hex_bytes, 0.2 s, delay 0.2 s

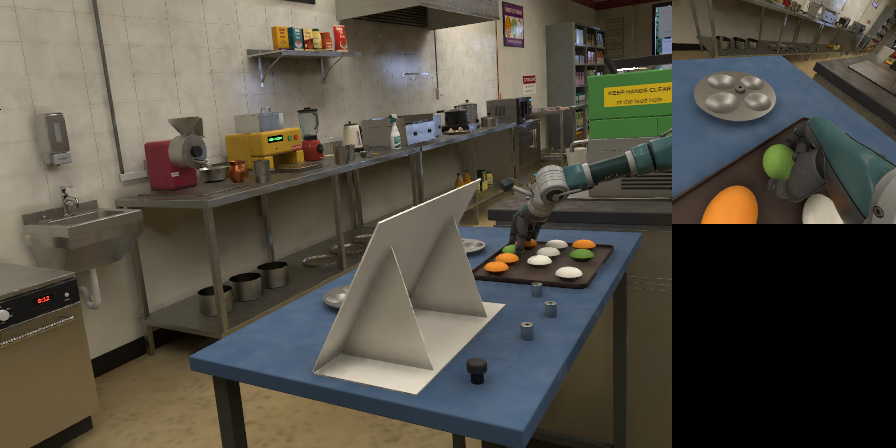R 433 418 1538, -30 95 3, 8 0 100, 32, tips 14 14 125, 15 80 126, 6 44 74, -9 40 66, -21 39 59. Base. Camera 440, -2 20 98, 100 9 0

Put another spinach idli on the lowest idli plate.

82A809768800800800CEF7FA8318067FB7E78048008017F080D8007F38008007F1800800800
